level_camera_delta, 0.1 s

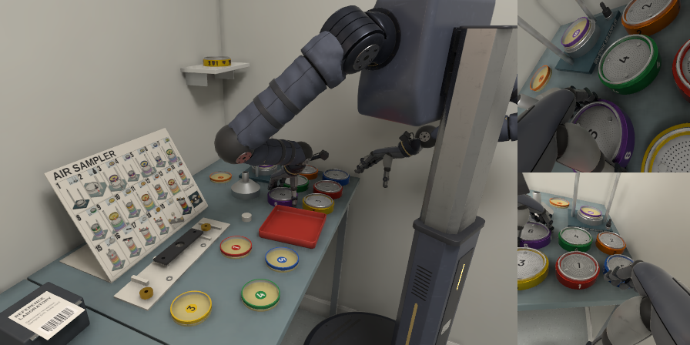R 392 485 1080, -37 92 -13, -59 -12 80, 96, tips 15 -12 123, 21 106 124, 4 106 125, -13 107 122, -28 104 102. L 99 556 1068, 1 100 -4, 42 -4 -91, 96, tips 15 0 126, 21 -112 120, 4 -116 119, -13 -114 117, -27 -106 101. Camera 572, 0 40 92, 100 1 0

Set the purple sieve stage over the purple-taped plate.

R500500500500500500500t500500500i500500500m500500500r500500500 L499474502500500500488t500468500i499518505m500508502r501507502l499497498
